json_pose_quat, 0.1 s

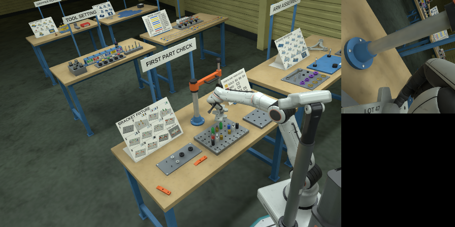R 755 162 148, 15 -46 -88, 96 28 2, 19, tips 22 39 176, 22 94 178, 9 64 89, -14 61 79, -31 59 72. Base. Camera -630 732 1211, 81 -13 -57, -25 -96 -14
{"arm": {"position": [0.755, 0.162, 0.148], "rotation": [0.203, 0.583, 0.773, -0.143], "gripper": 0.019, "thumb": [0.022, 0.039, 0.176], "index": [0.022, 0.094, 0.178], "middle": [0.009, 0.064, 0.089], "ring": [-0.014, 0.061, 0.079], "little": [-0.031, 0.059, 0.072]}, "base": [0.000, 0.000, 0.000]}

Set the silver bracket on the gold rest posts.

{"arm": {"position": [0.702, 0.176, 0.162], "rotation": [0.182, 0.675, 0.694, -0.173], "gripper": 0.004, "thumb": [0.024, 0.068, 0.167], "index": [0.026, 0.066, 0.169], "ring": [-0.015, 0.061, 0.079]}}
